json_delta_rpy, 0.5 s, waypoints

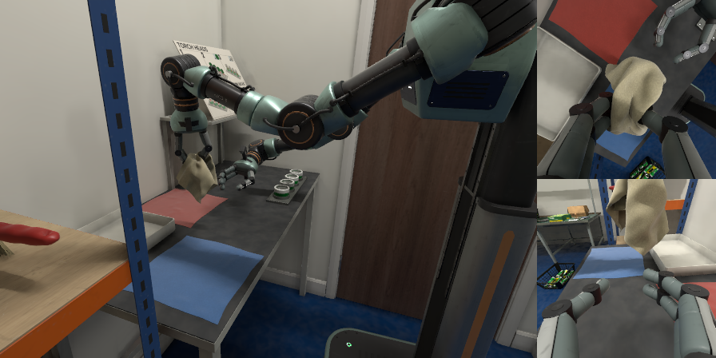R 594 -45 870, 10 96 -28, 100 -10 0, 44, tips 0 -31 145, 12 30 146, -12 30 147. L 638 97 986, 2 -18 -98, -88 -47 7, 0, tips 0 10 147, 12 -8 148, -12 -7 147. Base. Camera 237 770 1216, 26 -90 -34, -96 -28 3

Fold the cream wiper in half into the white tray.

{"right": {"position": {"x": -1.3, "y": 2.6, "z": 2.0}, "rotation": {"roll": 1.3, "pitch": -0.1, "yaw": 0.0}, "thumb": {"thumb_x": 0.0, "thumb_y": 0.4, "thumb_z": 0.0}, "index": {"index_x": 0.0, "index_y": 0.1, "index_z": -0.1}, "middle": {"middle_x": 0.0, "middle_y": 0.1, "middle_z": -0.1}}, "left": {"position": {"x": 2.7, "y": -5.5, "z": 2.4}, "rotation": {"roll": -2.0, "pitch": 2.9, "yaw": 13.3}, "thumb": {"thumb_x": 0.0, "thumb_y": -33.6, "thumb_z": -21.3}, "index": {"index_x": 0.0, "index_y": 27.3, "index_z": -15.0}, "middle": {"middle_x": 0.0, "middle_y": 24.5, "middle_z": -14.4}}, "base": {"forward": 0.2, "left": 0.0, "turn_left": 0.0}}
